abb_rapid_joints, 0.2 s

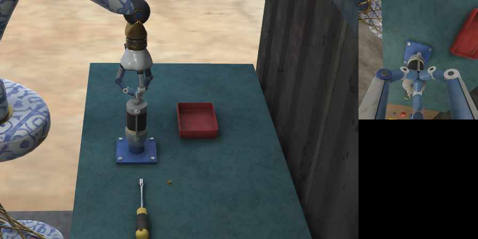R joints -14 21 15 101 -14 60 24, 477 165 179, 6 -11 -99, 98 18 3, 4, tips 0 -10 133, 9 5 133, -10 4 132. Torso joints 523. Base. Camera 1088 -1169 1113, -28 77 -57, 93 36 4
MoveAbsJ [-13.6,21.0,14.8,101.0,-14.3,59.5,24.4], vmax, fine, tool0;
g_MoveTo 4.4;
Set_thumb [0.0,-10.0,132.8];
Set_index [8.7,5.3,132.8];
Set_middle [-9.5,4.4,132.4];
Set_torso [523.4];
Set_base [0.0,0.0,0.0];

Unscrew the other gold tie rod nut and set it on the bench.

MoveAbsJ [-9.6,21.6,19.8,101.0,-16.4,59.9,-2.4], vmax, fine, tool0;
g_MoveTo 0.3;
Set_thumb [0.0,-3.6,128.8];
Set_index [-0.3,-0.8,125.9];
Set_middle [-1.0,0.9,126.0];
Set_base [0.1,0.0,0.0];
